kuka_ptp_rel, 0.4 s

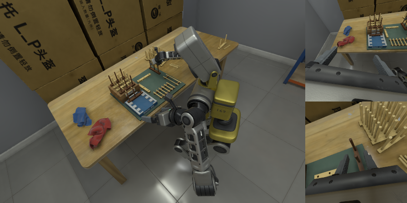R joints 65 52 -56 105 -148 93 70, 568 -335 104, 63 -38 -68, -51 -86 0, 44. L joints 113 117 -31 136 -53 91 0, 205 335 347, 85 -16 -50, -37 -86 -36, 110. Torso joints 240. Base. Camera -46 695 912, 38 -56 -74, -89 -43 -13

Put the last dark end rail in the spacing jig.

R: PTP_REL {A1 -0.07, A2 -0.01, A3 -0.07, A4 -0.11, A5 -0.06, A6 -0.14, A7 0.02}
R: GRIP(4.0)
L: PTP_REL {A1 -0.06, A2 -0.06, A3 0.05, A4 0.00, A5 -0.03, A6 0.00, A7 0.05}
